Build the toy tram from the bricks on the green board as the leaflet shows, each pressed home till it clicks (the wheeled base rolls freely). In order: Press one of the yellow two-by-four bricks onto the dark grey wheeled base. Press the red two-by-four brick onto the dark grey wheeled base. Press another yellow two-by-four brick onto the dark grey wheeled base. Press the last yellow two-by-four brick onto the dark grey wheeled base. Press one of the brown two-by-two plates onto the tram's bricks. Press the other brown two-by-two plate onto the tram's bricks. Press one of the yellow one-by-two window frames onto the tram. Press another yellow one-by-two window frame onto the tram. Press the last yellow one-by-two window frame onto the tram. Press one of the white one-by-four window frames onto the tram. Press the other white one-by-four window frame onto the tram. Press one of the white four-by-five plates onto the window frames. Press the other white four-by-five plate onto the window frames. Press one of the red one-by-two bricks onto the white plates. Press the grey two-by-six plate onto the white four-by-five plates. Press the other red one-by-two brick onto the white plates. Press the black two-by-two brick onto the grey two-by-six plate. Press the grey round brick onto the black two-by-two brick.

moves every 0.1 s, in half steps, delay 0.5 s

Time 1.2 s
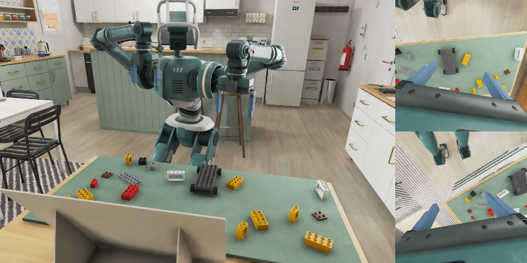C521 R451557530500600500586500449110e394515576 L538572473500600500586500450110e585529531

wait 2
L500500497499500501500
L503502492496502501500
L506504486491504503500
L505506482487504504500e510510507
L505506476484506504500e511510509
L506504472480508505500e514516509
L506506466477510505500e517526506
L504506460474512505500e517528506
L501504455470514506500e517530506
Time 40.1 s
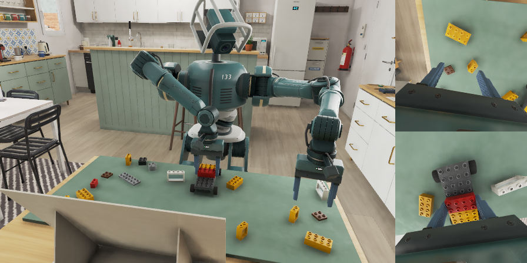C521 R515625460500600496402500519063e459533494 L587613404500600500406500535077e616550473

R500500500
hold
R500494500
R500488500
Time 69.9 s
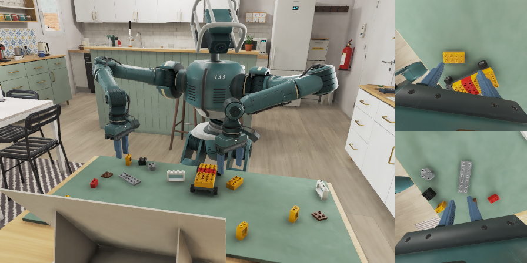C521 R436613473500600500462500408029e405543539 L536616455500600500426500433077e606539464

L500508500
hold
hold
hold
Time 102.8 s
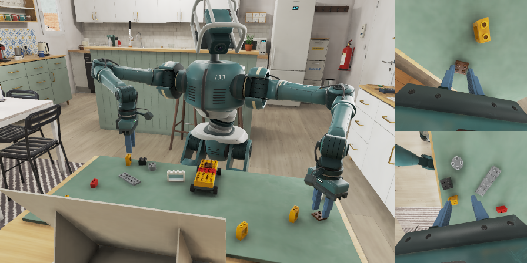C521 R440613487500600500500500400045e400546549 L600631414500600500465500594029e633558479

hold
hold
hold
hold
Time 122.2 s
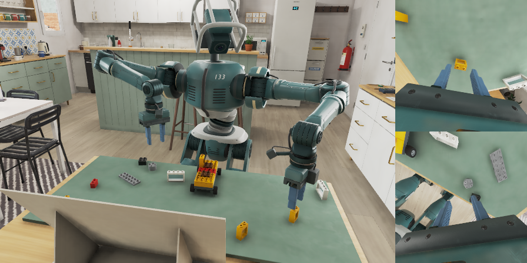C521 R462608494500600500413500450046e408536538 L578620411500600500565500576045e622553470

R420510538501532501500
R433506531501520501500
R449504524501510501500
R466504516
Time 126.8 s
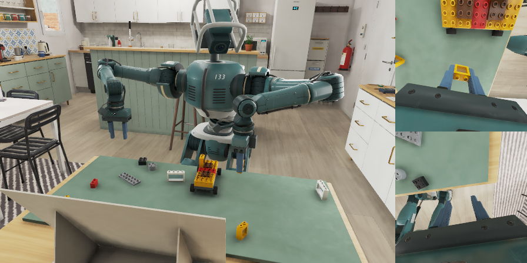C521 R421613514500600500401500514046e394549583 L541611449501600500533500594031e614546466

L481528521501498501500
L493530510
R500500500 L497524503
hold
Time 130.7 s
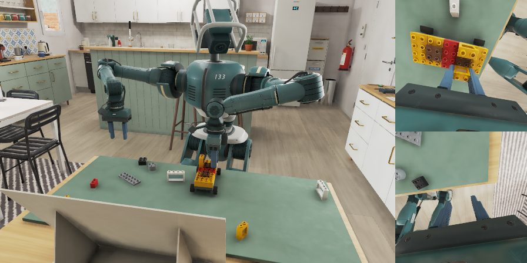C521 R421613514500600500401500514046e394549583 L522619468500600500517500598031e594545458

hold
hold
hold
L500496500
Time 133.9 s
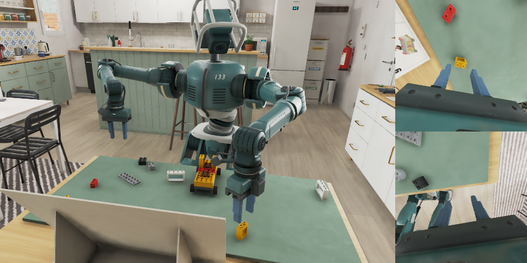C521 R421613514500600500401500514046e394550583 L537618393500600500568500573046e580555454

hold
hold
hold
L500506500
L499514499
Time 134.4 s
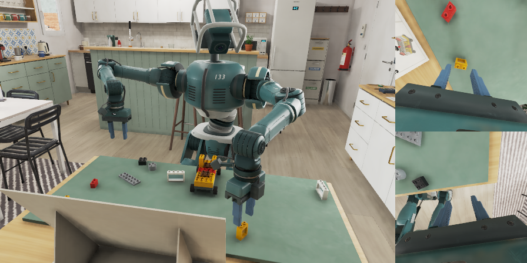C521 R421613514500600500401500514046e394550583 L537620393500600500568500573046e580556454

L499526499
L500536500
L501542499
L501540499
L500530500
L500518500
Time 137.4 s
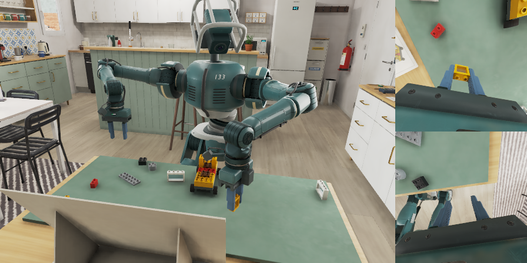C521 R421613514500600500401500514046e394550583 L532618410500600500556500583031e589552456

L475480587500474500500
L478490576500480500500
L482502562503488500500e490486501
L488518539501494501500
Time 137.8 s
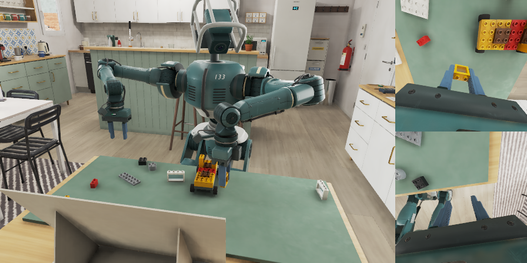C521 R421613514500600500401500514046e394550583 L526612430500600500535500594031e595546458

L494528522
L498528510
L499520501500500500500
L500512500
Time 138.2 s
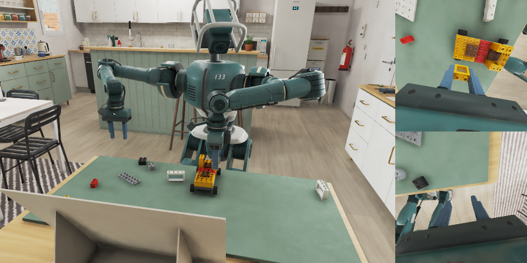C521 R421613514500600500401500514046e394549583 L521608448500600499518500598031e595543459

hold
hold
hold
hold
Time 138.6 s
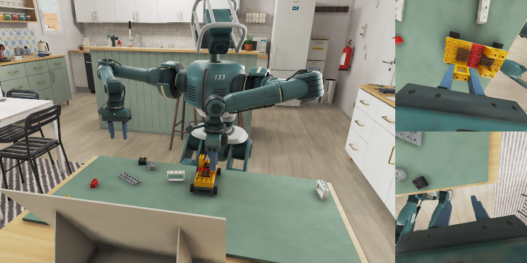C521 R421613514500600500401500513046e394550583 L520613452500600500517500599031e593543458

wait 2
L499502499
L499506499
L500508500501498499500
L500508500
L500508500
L500508500
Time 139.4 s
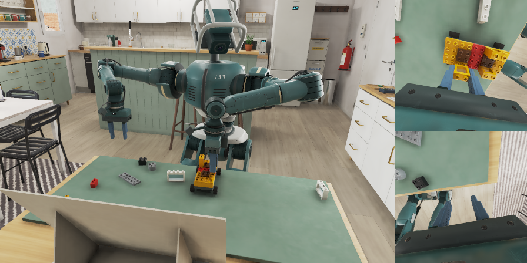C521 R421613514500600500401500514046e394550583 L520614452500600500517500599031e593544458

L499508501
L497506500
L496504501
L494502500
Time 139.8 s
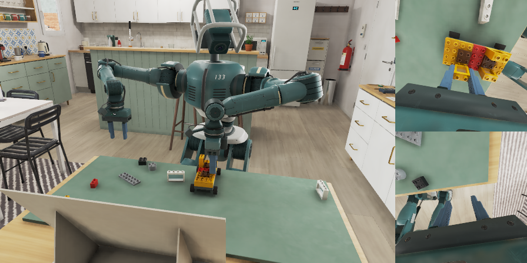C521 R421613514500600500401500514046e394550583 L520616452500600501516499599031e593544458

L496502501
L499504501
L499504501
L500506500
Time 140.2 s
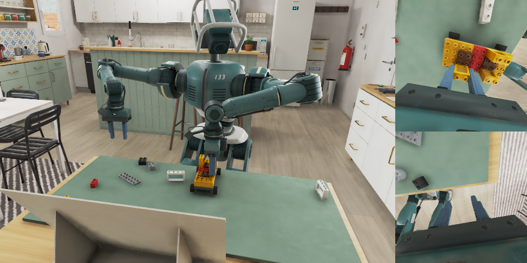C521 R421613514500600500401500514046e394550583 L520617452500600501516499599031e592545458

L500510500
L500514500
L500516500
L500518500
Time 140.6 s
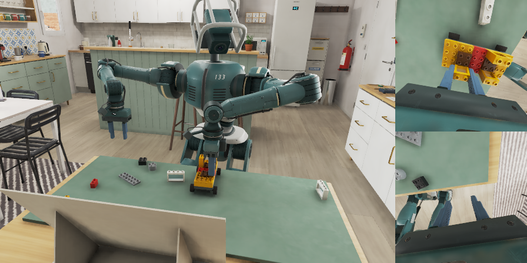C521 R421613514500600500401500514046e394550583 L519618452500600501516499599031e591545457

hold
hold
L500512500
L500506500
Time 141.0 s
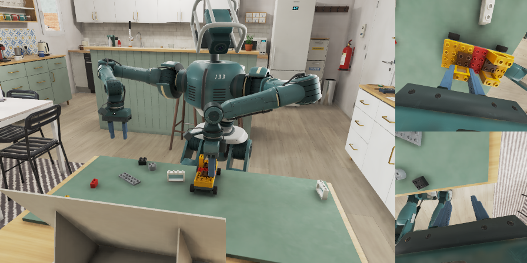C521 R421613514500600500401500514046e394550583 L519619452500600501516499599031e591546457

L500504500
L500502500
hold
L500500500
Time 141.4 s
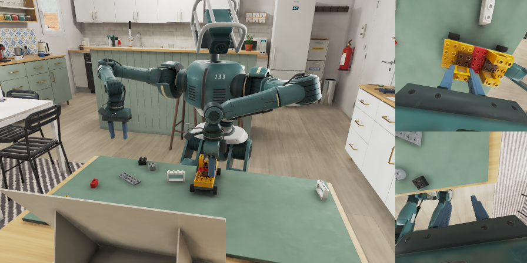C521 R421613514500600500401500514046e394550583 L519619452500600501516499599031e591546457

hold
hold
hold
L500500500500500500512
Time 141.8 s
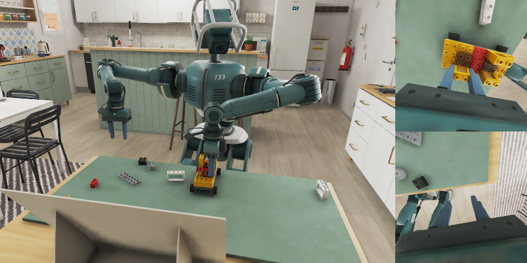C521 R421613514500600500401500514046e394550583 L519619452500600501516499599031e592546457

hold
hold
hold
L500498500
L500490500
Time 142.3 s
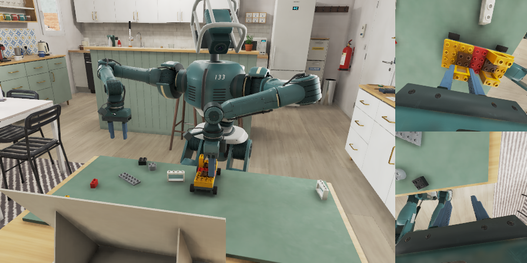C521 R421613514500600500401500514046e394550583 L519619452500600501516499599031e592546457

L500476500
L500460500
L500452500
L500454497500502500500
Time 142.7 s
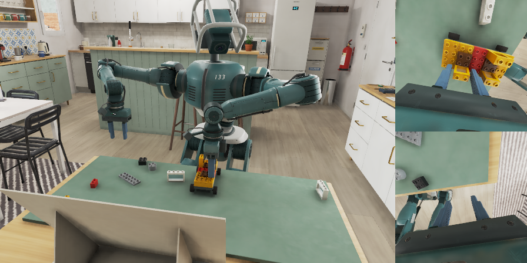C521 R421613514500600500401500514046e394550583 L519619452500600501516499599043e592546457

L502464493500508500500
L503476483500516500500
L506490472501528499535
L508504462501540499500e501504499
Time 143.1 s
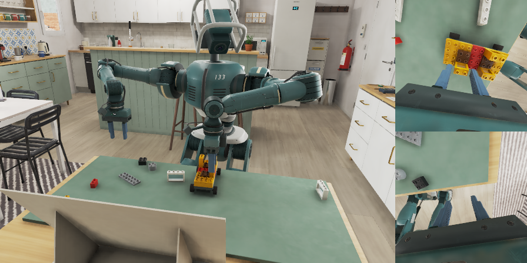C521 R421613514500600500401500514046e394550583 L519612452500600500516500599043e592544458

L508514456500548500500e500508497
L508518454500550500500
L508520456500548500500
L506520463500540500500
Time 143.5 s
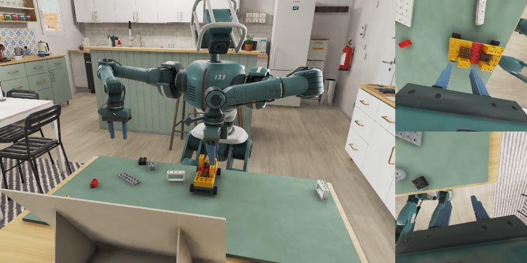C521 R421613514500600500401500514046e394550583 L520605449500600500524500597043e593541459

L505520473500528500500
L505520485500514500500
L502514493
hold
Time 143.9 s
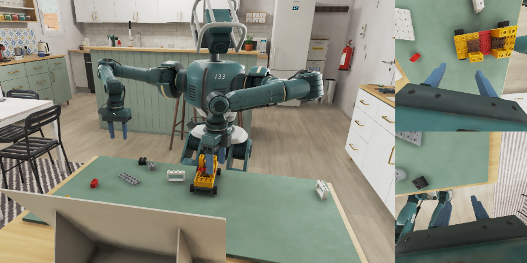C521 R421613514500600500401500514046e394549583 L522608440500600501556499583074e593543458

hold
hold
L500500500 B500500502
B500500510
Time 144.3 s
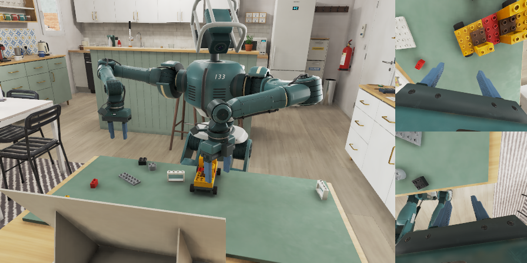C521 R421613514500600500401500514046e394549583 L523612435501600500570499572078e593547457

B500500523
B500500536
B500500547
B500500556
B500500565
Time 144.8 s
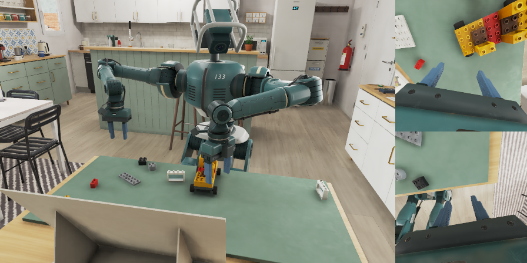C521 R421613513500600500401500513046e394549583 L523613435500600500569500572078e593547457

B500500571
B501500575
B501500578
B500500578
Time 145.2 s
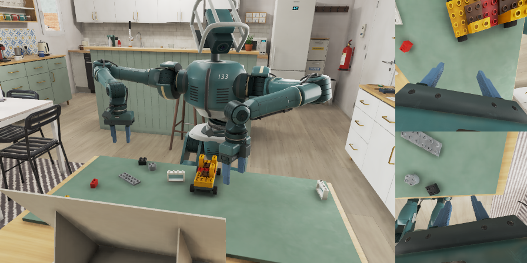C521 R428613501500600500400500502046e393549570 L538613435500600500560500580078e603547464

R500500500 B500500575
B500500571
B500500563
B500500555
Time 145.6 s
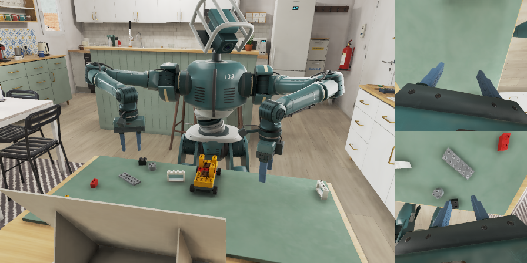C521 R444613481500600500402500480046e395549541 L566613440500600500542500591078e623547482

B500500545
B500500534
B500500521
hold
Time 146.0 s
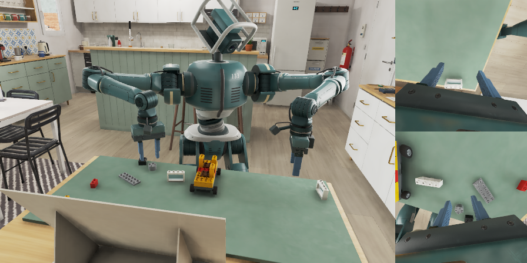C521 R465613465500600500409500459046e404549512 L593613452500600500521500598078e639547505

hold
hold
R499492499 B500500501
R493484496
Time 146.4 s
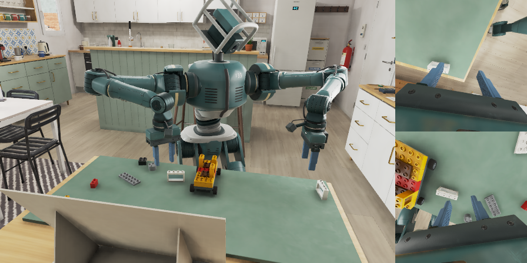C521 R478613458500600500414500448046e412549495 L606613461500600500509500600078e646547521

R476476490
R457476481
R434482469
R420490460
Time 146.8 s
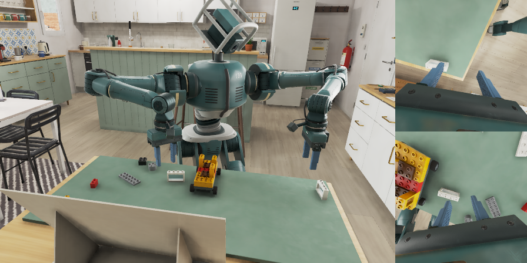C521 R478613458500600500415500448046e413549494 L607613461500600500508500600078e647547523

R408498455
R403502454
R403504454
R403504454
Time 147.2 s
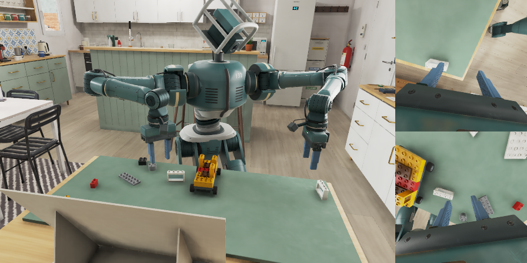C521 R472608455500600500415500447046e411550497 L607613461500600500508500600078e647547523

R402506453
R403506454500500503500
R403504454
R405504455e507490490
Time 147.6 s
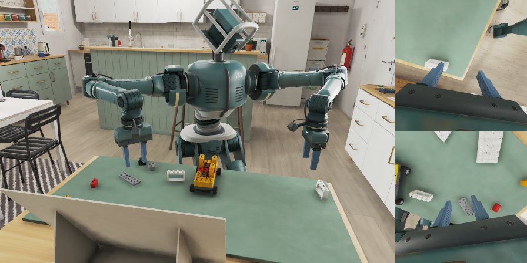C521 R452608445501600501415501447046e407555504 L607613461500600500508500600078e647547523

R403506454e510484482
R405508453499498501500
R416518458
R431524466
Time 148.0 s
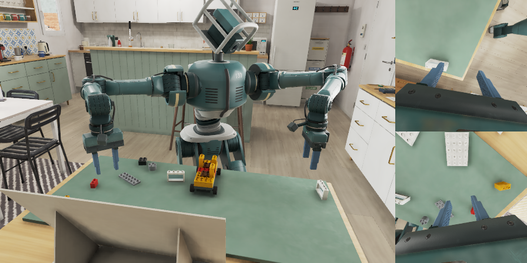C521 R431609436501600501415501447046e406557505 L607613461500600500508500600078e647547523

R454532475
R475536485
R492532494
R499524499499500501500
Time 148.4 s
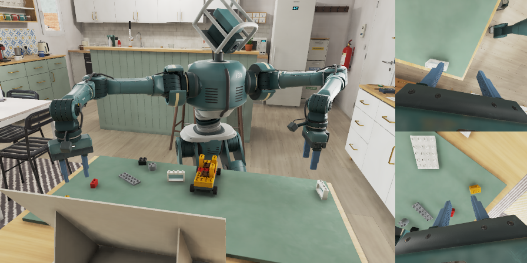C521 R411610426501600501415501447046e408554501 L607613461500600500508500600078e647547523

R501514499
hold
hold
hold
